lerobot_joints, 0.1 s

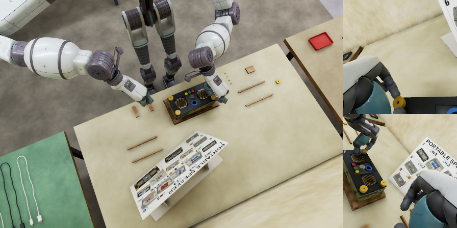R joints 43 79 -54 139 54 -54 31, 439 -237 193, -1 0 -100, 83 55 0, 15, tips 24 34 133, 26 83 135, 9 55 92. L joints 23 23 -40 123 -8 -106 66, 534 103 74, 3 1 -100, -87 -49 -2, 9, tips 24 -37 133, 26 -77 135, 9 -54 81. Torso joints 569. Base. Camera 861 -262 1185, -29 12 -95, 41 91 -1
{"right_j1.pos": 43.3, "right_j2.pos": 78.5, "right_j3.pos": -53.6, "right_j4.pos": 139.4, "right_j5.pos": 53.7, "right_j6.pos": -53.7, "right_j7.pos": 31.1, "right_grip.pos": 12, "right_thumb_x.pos": 24.0, "right_thumb_y.pos": 33.5, "right_thumb_z.pos": 133.1, "right_index_x.pos": 25.7, "right_index_y.pos": 82.8, "right_index_z.pos": 134.9, "right_middle_x.pos": 8.9, "right_middle_y.pos": 54.7, "right_middle_z.pos": 92.4, "left_j1.pos": 22.9, "left_j2.pos": 22.5, "left_j3.pos": -39.6, "left_j4.pos": 122.8, "left_j5.pos": -8.3, "left_j6.pos": -106.2, "left_j7.pos": 66.4, "left_grip.pos": 7, "left_thumb_x.pos": 24.2, "left_thumb_y.pos": -36.5, "left_thumb_z.pos": 133.0, "left_index_x.pos": 26.3, "left_index_y.pos": -77.2, "left_index_z.pos": 135.0, "left_middle_x.pos": 8.5, "left_middle_y.pos": -54.4, "left_middle_z.pos": 81.4, "t1.pos": 568.5, "forward.pos": 0.0, "left.pos": 0.0, "turn_left.pos": 0.0}

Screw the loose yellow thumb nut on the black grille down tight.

{"right_j1.pos": 43.3, "right_j2.pos": 78.5, "right_j3.pos": -53.6, "right_j4.pos": 139.3, "right_j5.pos": 53.7, "right_j6.pos": -53.7, "right_j7.pos": 31.1, "right_grip.pos": 12, "right_thumb_x.pos": 23.8, "right_thumb_y.pos": 33.4, "right_thumb_z.pos": 133.0, "right_index_x.pos": 26.3, "right_index_y.pos": 83.0, "right_index_z.pos": 134.9, "right_middle_x.pos": 8.9, "right_middle_y.pos": 54.7, "right_middle_z.pos": 92.5, "left_j1.pos": 22.9, "left_j2.pos": 22.5, "left_j3.pos": -39.6, "left_j4.pos": 122.8, "left_j5.pos": -8.3, "left_j6.pos": -106.2, "left_j7.pos": 66.4, "left_grip.pos": 11, "left_thumb_x.pos": 24.2, "left_thumb_y.pos": -34.0, "left_thumb_z.pos": 133.0, "left_index_x.pos": 26.3, "left_index_y.pos": -81.7, "left_index_z.pos": 135.0, "left_middle_x.pos": 8.5, "left_middle_y.pos": -54.4, "left_middle_z.pos": 85.1, "t1.pos": 568.5, "forward.pos": 0.0, "left.pos": -0.1, "turn_left.pos": 0.0}
